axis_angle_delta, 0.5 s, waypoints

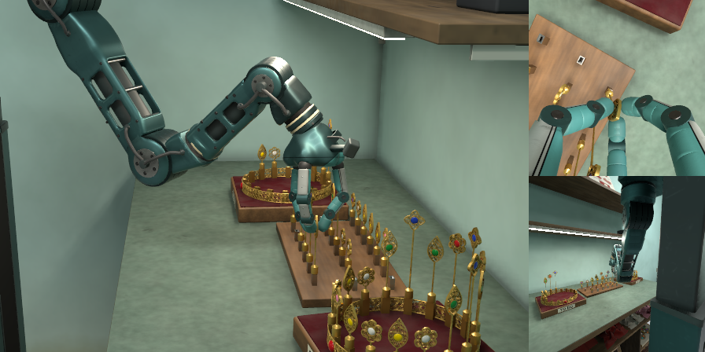R 499 -271 124, 0 -26 -97, -100 0 0, 11, tips 0 -13 152, 12 7 152, -12 7 152. Base. Camera 305 -1393 534, 10 95 -28, 100 -9 1

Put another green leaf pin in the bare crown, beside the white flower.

position: 0.0 0.0 0.1; rotation: 0.23 -0.95 0.23 0.1; gripper: 0.0; thumb: 0.0 1.5 -0.6; index: -1.7 -1.0 -0.9; middle: 1.7 -1.0 -0.9
base: 0.0 0.0 0.0
